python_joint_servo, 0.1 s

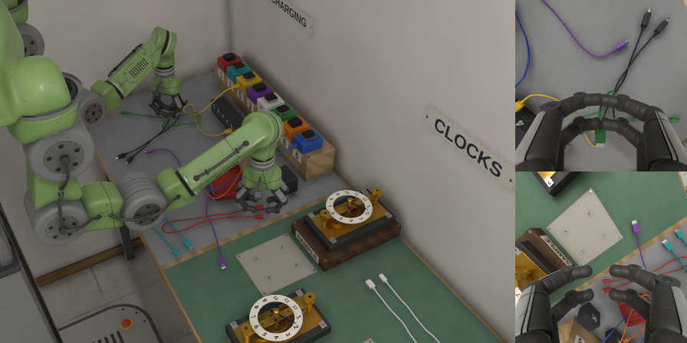R joints 0 -14 74 51 123 144 -23, 502 -197 946, 0 1 -100, -82 57 1, 21, tips 18 -18 131, 18 18 131, -18 18 130, -18 -18 130. L joints 22 -5 52 60 125 142 60, 477 353 890, -4 -2 -100, -73 68 2, 0, tips 18 4 130, 18 -4 131, -18 -7 129, -18 7 129. Torso joints 752. Base. Camera 16 -1044 1966, 36 64 -68, 87 -49 -1
right.servo_j([0.005, -0.244, 1.287, 0.895, 2.151, 2.520, -0.395])
right.gripper.move(0.021)
right.move_thumb(0.018, -0.018, 0.131)
right.move_index(0.018, 0.018, 0.131)
right.move_middle(-0.018, 0.018, 0.130)
right.move_ring(-0.018, -0.018, 0.130)
left.servo_j([0.377, -0.081, 0.913, 1.043, 2.174, 2.485, 1.048])
left.gripper.move(0.000)
left.move_thumb(0.018, 0.004, 0.130)
left.move_index(0.018, -0.004, 0.131)
left.move_middle(-0.018, -0.007, 0.129)
left.move_ring(-0.018, 0.007, 0.129)
torso.move(0.752)
base.move(0.000, 0.000, 0.000)

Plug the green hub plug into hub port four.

right.servo_j([0.006, -0.243, 1.287, 0.894, 2.152, 2.520, -0.395])
right.move_middle(-0.018, 0.018, 0.131)
left.servo_j([0.268, 0.091, 0.858, 0.852, 2.219, 2.424, 0.761])
left.move_thumb(0.018, -0.019, 0.109)
left.move_index(0.018, 0.030, 0.096)
left.move_middle(-0.018, 0.024, 0.100)
left.move_ring(-0.018, -0.025, 0.100)
